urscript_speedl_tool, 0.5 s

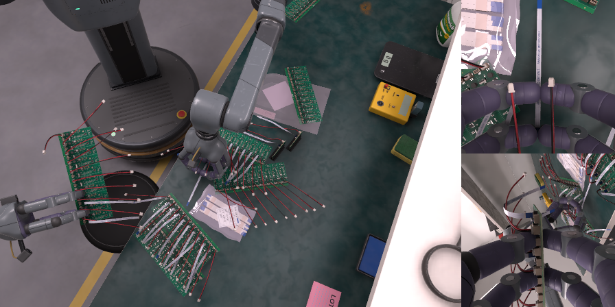R -345 807 210, 94 14 32, -25 90 35, 0, tips 22 -6 174, 22 9 175, -22 10 174, -22 -6 174. L -71 982 362, -9 97 -20, -91 0 42, 0, tips 22 9 156, 22 -7 156, -22 -10 155, -22 10 155. Camera 1006, 1 92 39, 100 -1 0

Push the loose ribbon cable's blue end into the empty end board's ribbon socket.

speedl(in_tool([0.000, 0.000, 0.000, 0.00, 0.00, 0.00]), a=5) # right
rq_move(255) # right
set_thumb([0.000, 0.000, 0.000]) # right
set_index([0.000, 0.000, 0.000]) # right
set_middle([0.000, 0.000, 0.000]) # right
set_ring([0.000, 0.000, 0.000]) # right
speedl(in_tool([0.007, 0.000, -0.027, 0.01, 0.28, 0.00]), a=5) # left
rq_move(254) # left
set_thumb([0.000, 0.000, 0.000]) # left
set_index([0.000, 0.000, 0.000]) # left
set_middle([0.000, 0.000, 0.000]) # left
set_ring([0.000, 0.000, 0.000]) # left
